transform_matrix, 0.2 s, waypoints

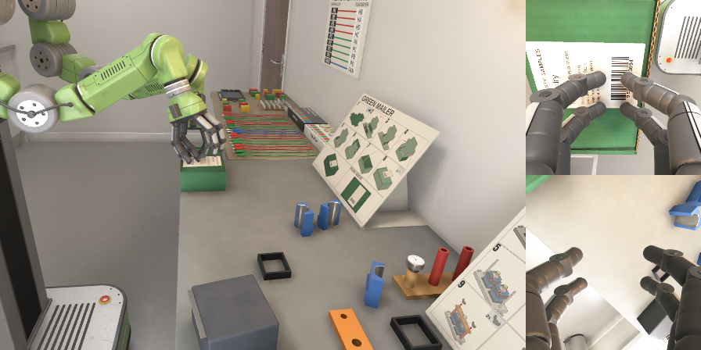R 523 -210 1015, 37 -21 -91, 78 -45 42, 60, tips 18 -38 147, 18 38 147, -18 38 147, -18 -38 147. L 496 -7 927, 0 0 -100, -100 0 0, 14, tips 18 15 147, 18 -15 147, -18 -15 147, -18 15 147. Base. Camera 501 -1075 1353, 18 89 -41, 98 -17 7
right matrix: 0.498 0.784 0.371 0.523 0.867 -0.454 -0.207 -0.210 0.006 0.424 -0.905 1.015; gripper: 0.060; thumb: 0.018 -0.038 0.147; index: 0.018 0.038 0.147; middle: -0.018 0.038 0.147; ring: -0.018 -0.038 0.147
left matrix: -0.002 -1.000 0.004 0.496 -1.000 0.002 0.004 -0.007 -0.004 -0.004 -1.000 0.927; gripper: 0.014; thumb: 0.018 0.015 0.147; index: 0.018 -0.015 0.147; middle: -0.018 -0.015 0.147; ring: -0.018 0.015 0.147
base: 0.000 0.000 0.000

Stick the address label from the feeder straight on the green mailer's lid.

right matrix: 0.499 0.784 0.370 0.523 0.867 -0.454 -0.206 -0.210 0.006 0.423 -0.906 1.015; gripper: 0.061
left matrix: -0.002 -1.000 0.001 0.496 -1.000 0.002 0.006 -0.006 -0.006 -0.001 -1.000 0.918; gripper: 0.015; index: 0.018 -0.016 0.147; middle: -0.018 -0.017 0.147; ring: -0.018 0.016 0.147
